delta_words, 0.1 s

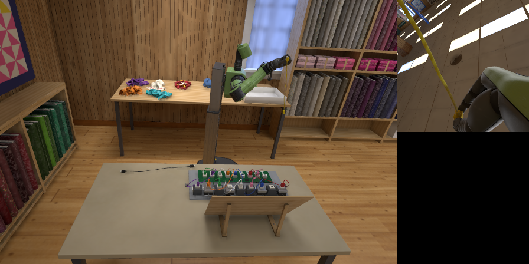R 562 272 1505, -18 -42 -89, 93 -38 -1, 3, tips 15 33 124, 16 57 125, 7 45 63, -10 43 56. Base. Camera 1801, 3 47 88, 100 -6 0

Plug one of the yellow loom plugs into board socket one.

R right 0 tipaway 0 close 3t501512497i502488496m500500500r500500500 B500500500
